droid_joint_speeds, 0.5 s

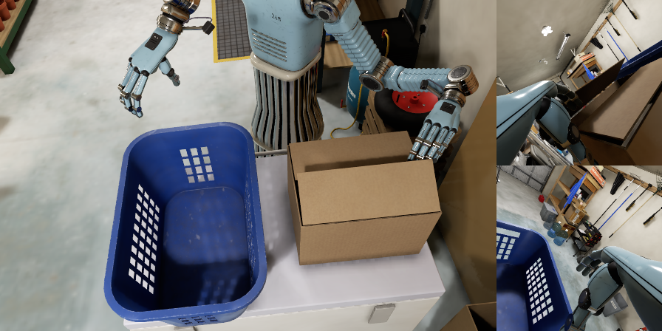R joints 104 35 -67 87 -120 86 -107, 595 54 489, 0 0 -100, 100 0 0, 108, tips 16 23 126, 25 155 127, 7 155 127, -11 156 122, -28 156 103. L joints -17 22 88 98 92 -86 -54, 180 602 262, 47 -2 -88, -87 -15 -46, 108, tips 16 -23 126, 25 -155 128, 7 -155 127, -11 -156 122, -28 -156 103. Torso joints 544. Camera 976 764 1155, -42 -45 -79, -65 76 -9

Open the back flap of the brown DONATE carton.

[0.00, 0.00, 0.00, 0.00, 0.00, 0.00, 0.00, 0.00, 0.000, 0.000, 0.000, 0.000, 0.000, 0.000, 0.000, 0.000, 0.000, 0.000, 0.000, 0.000, 0.000, 0.000, 0.000, 0.15, 0.37, -0.24, 0.08, -0.51, 0.32, 0.45, 0.00, 0.000, 0.000, 0.000, 0.000, 0.000, 0.000, 0.000, 0.000, 0.000, 0.000, 0.000, 0.000, 0.000, 0.000, 0.000, 0.000]
